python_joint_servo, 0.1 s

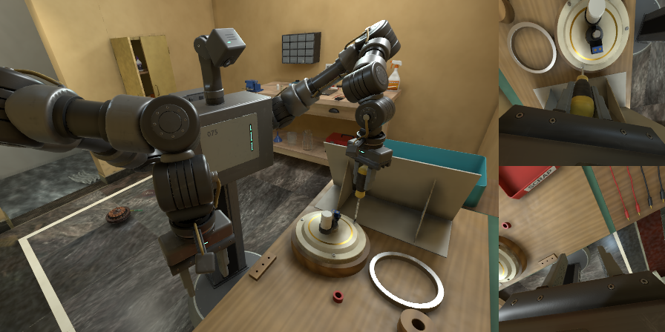R joints 133 34 -122 110 -72 30 -19, 490 -271 248, 0 0 -100, 0 -100 0, 56. L joints 134 31 -124 118 -65 29 -106, 464 238 231, 0 0 -100, -99 15 0, 29. Torso joints 690. Base. Camera 787 -345 634, -75 46 -48, 56 83 -7
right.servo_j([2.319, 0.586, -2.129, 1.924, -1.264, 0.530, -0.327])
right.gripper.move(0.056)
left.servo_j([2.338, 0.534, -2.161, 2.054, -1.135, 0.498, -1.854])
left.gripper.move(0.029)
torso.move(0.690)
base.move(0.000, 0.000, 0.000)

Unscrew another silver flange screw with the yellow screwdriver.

right.servo_j([2.320, 0.584, -2.129, 1.921, -1.265, 0.532, -0.329])
left.servo_j([2.310, 0.548, -2.121, 2.057, -1.174, 0.487, -1.298])
left.gripper.move(0.000)
torso.move(0.689)
